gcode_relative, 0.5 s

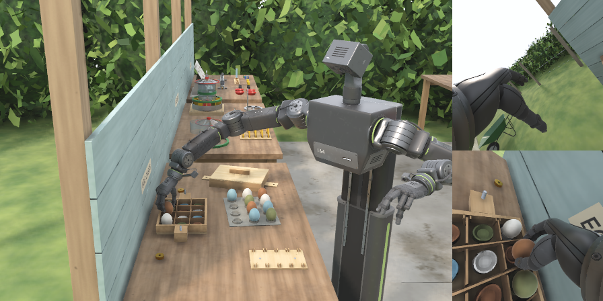R 542 -470 72, 0 0 -100, 99 11 0, 36, tips 13 13 105, 20 62 105, 6 63 105, -9 36 47, -18 35 43. L 420 399 322, 57 -5 -82, -81 8 -57, 81, tips 13 11 103, 20 -89 104, 5 -90 105, -8 -34 56, -18 -32 50. Base. Camera 1494 976 882, -62 -72 -32, -76 65 0

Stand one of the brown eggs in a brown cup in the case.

T1 G91 G1 X0.0 Y0.2 Z-16.7 A0.0 B0.0 C0.0 S21.3
